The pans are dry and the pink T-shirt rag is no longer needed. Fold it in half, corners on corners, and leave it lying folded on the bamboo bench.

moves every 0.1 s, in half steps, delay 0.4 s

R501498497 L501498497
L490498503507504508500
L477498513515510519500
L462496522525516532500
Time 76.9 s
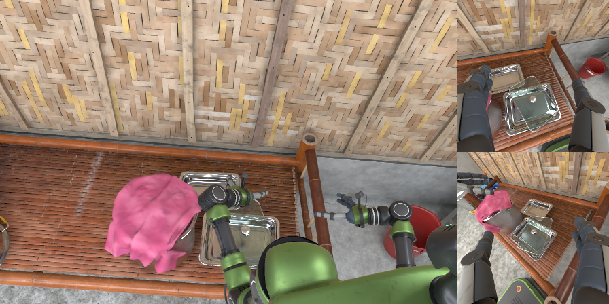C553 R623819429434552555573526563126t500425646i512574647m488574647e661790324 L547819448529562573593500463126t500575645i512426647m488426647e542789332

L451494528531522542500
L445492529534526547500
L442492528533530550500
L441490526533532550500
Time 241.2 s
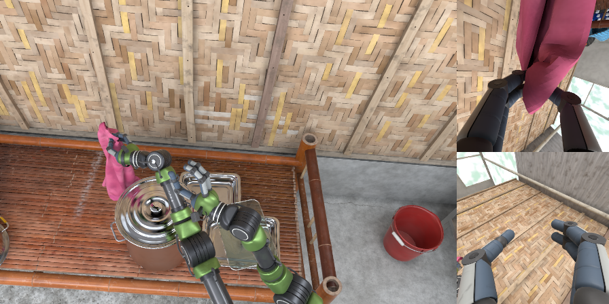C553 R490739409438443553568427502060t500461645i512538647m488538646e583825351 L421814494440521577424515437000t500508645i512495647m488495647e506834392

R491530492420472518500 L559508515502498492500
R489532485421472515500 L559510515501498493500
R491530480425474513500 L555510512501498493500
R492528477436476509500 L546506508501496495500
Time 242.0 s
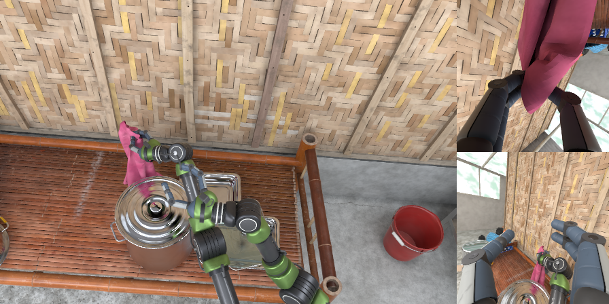C553 R486750408426486566568485572060t500461645i512538647m488538646e587819352 L440818501439525575428523434000t500508645i512495647m488496647e516834396

hold
hold
hold
hold
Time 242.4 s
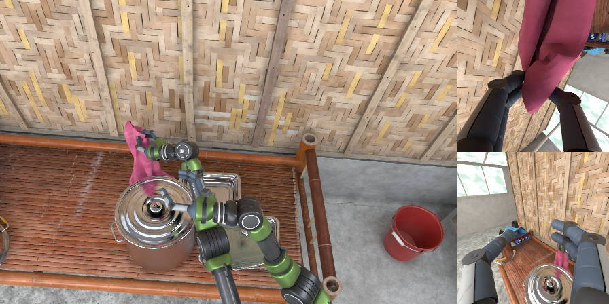C553 R485752406422497563563500578060t500461645i512538647m488538646e588818353 L443819502439526575430525433000t500508645i512495647m488496647e518834397

L505496493
R503500498
hold
hold
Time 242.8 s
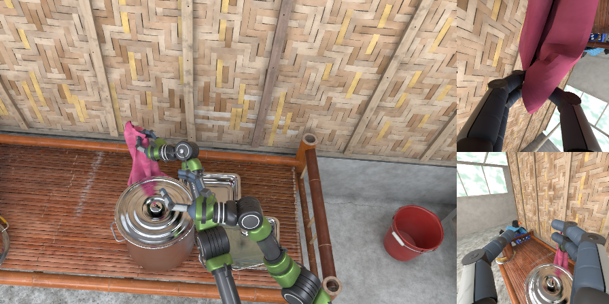C553 R485752406422496563563500578060t500461645i512538647m488538646e588818353 L443819502439526575430525434000t500508645i512495647m488496647e518834397

hold
hold
hold
hold
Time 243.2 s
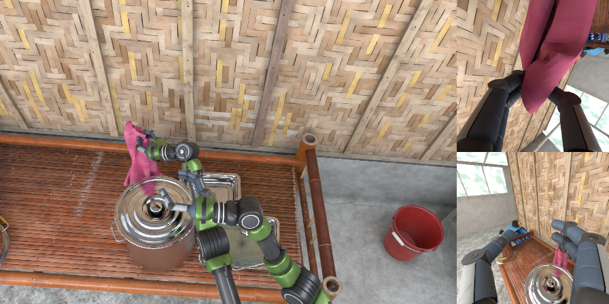C553 R485753406422496563563500578060t500461645i512538647m488538646e588818353 L444819501439526575430525434000t500508645i512495647m488496647e518836397

hold
hold
hold
hold
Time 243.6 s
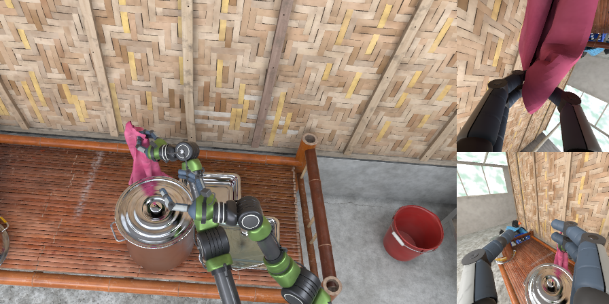C553 R485753406422496563563500578060t500461645i512538647m488538646e588818353 L444819501439526575430525434000t500508645i512495647m488496647e518836397

hold
hold
hold
hold
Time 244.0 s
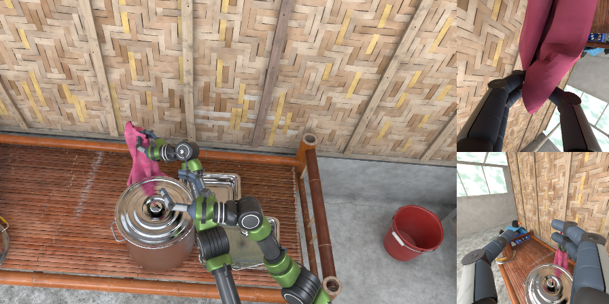C553 R485753406422496563563500578060t500461645i512538647m488538646e588818353 L444819501439526575430525434000t500508645i512495647m488496647e518836397

hold
hold
hold
hold
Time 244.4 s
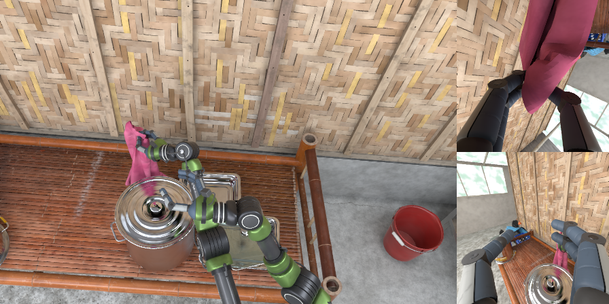C553 R485753406422496563563500578060t500461645i512538647m488538646e588818353 L444819501439526575430525434000t500508645i512495647m488496647e518836397

hold
hold
hold
hold
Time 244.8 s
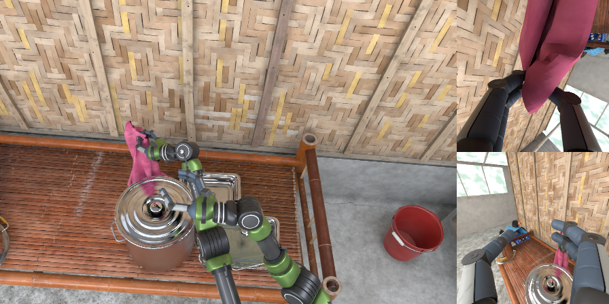C553 R485753406422496563563500578060t500461645i512538647m488538646e588818353 L444819501439526575430525434000t500508645i512495647m488496647e518836397

hold
hold
hold
hold
hold
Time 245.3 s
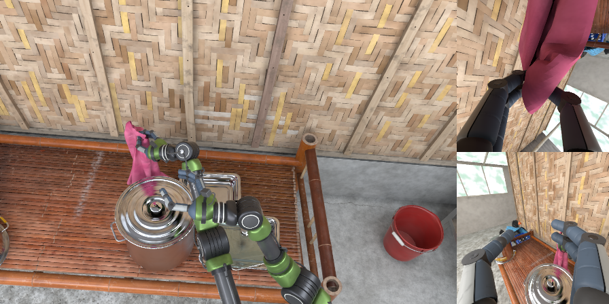C553 R485753406422496563563500578060t500461645i512538647m488538646e588818353 L444819501439526575430525434000t500508645i512495647m488496647e518836397

hold
hold
L498498497511500491500
L492500498522498483500
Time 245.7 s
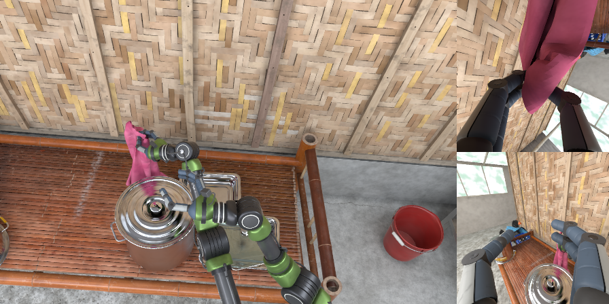C553 R485753406422496563563500578060t500461645i512538647m488538646e588818353 L444819501439526575430525434000t500508645i512495647m488496647e518836397

L486504499531496473500
L483504498535496469500
L484504500537496468500
L484506500538496467500
L484506500538496467500
L483506498537496465500
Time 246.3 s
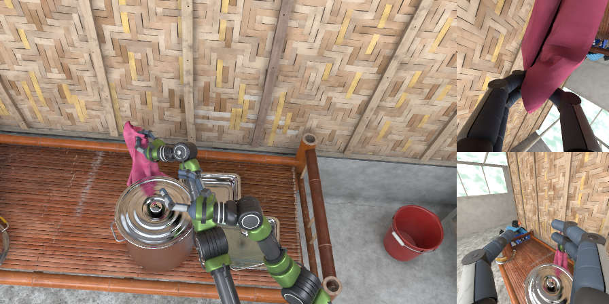C553 R485753406422496563563500578060t500461645i512538647m488538646e588818353 L442820502440523577434540437000t500508645i512495647m488496647e515834396

L484504500536496466500
L484504500536496466500
L484504500536496466500
L484506500536496466500
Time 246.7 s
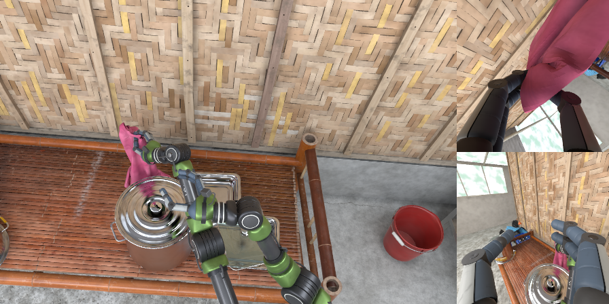C553 R485753406422496563563500578060t500461645i512538647m488538646e588818353 L438821503442516580448569449000t500508645i512495647m488496647e512836395

L486504499532496471500
L490502499526496476500
L496500498515498487500
hold
